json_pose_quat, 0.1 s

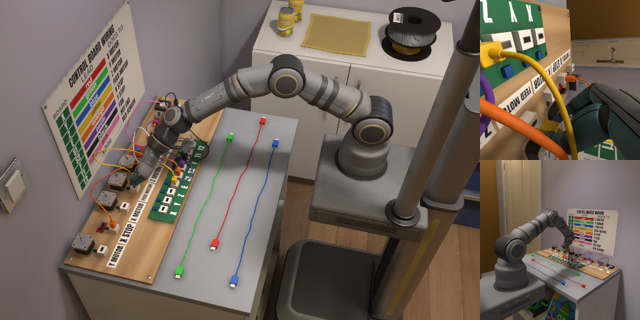R 669 211 921, 64 1 -77, -2 100 0, 6, tips 14 26 104, 13 52 106, 6 37 55. Base. Camera 163 991 1960, 17 -65 -74, -97 -25 0
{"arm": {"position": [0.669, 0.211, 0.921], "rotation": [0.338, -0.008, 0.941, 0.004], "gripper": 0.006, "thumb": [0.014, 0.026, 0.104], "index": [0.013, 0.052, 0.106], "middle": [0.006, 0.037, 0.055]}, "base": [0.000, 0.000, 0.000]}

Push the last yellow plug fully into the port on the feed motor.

{"arm": {"position": [0.668, 0.212, 0.917], "rotation": [0.345, -0.021, 0.938, 0.023], "gripper": 0.000, "thumb": [0.015, 0.030, 0.103], "index": [0.014, 0.047, 0.105]}}
